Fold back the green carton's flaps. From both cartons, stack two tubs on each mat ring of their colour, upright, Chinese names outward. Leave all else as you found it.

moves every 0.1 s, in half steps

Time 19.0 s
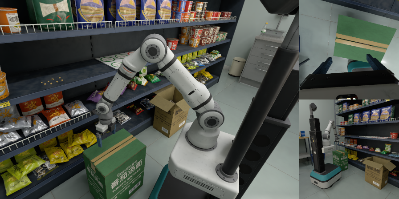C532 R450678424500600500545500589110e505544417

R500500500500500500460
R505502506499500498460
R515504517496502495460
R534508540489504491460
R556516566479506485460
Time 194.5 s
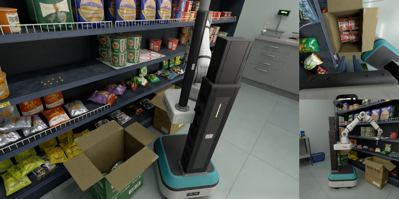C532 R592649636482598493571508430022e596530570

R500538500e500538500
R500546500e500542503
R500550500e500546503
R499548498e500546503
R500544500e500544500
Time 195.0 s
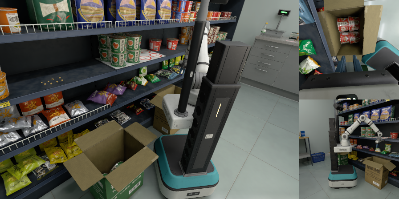C532 R591661636482598493571508430022e596541570

R500542500e500544500
R500542500e500544500
R502540499e500542497
R502544499e500544500
R500544500e500544500
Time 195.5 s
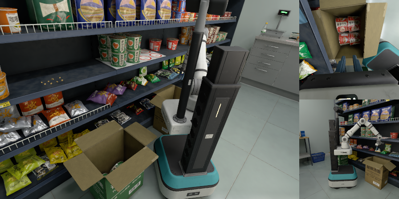C532 R592672636482598493571508430022e596552570

R500544500e500544500
R500542500e499542498
R500540500e499542498
R499542498e500542500
R500542500e500542500
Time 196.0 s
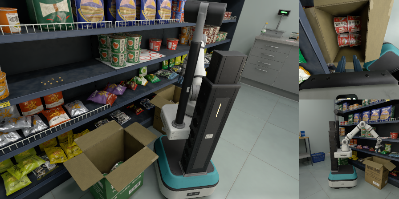C532 R592684636482598493571508430022e596564570

R500542500e500542500
R500540500e500542500
R500538500e499540498
R500532500e499538496
R500522500e500530493
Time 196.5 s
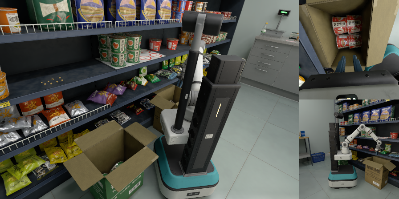C532 R592693636482598493571508430022e596574570

R500510500
R500502500
hold
hold
hold
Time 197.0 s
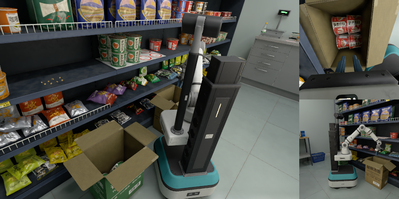C532 R592694636482598493571508430022e596576569

R493512498499500498500
R482526496
R463556490495498496500
R452580485494498495500
R455602486494498495500
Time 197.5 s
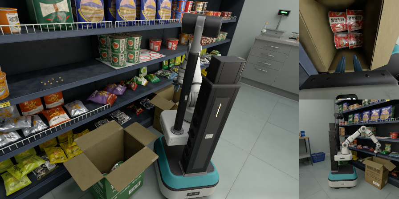C532 R584707634485598490572503431022e592581574

R469608488496498495500
R484614495
R493614498
R499610498
R500598497
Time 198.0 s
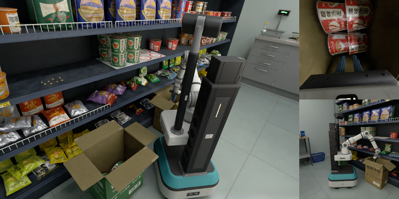C532 R580736632487598488573501431022e589599587

R502572499
R502542499
R500516500
hold
hold
R497510500500502500500
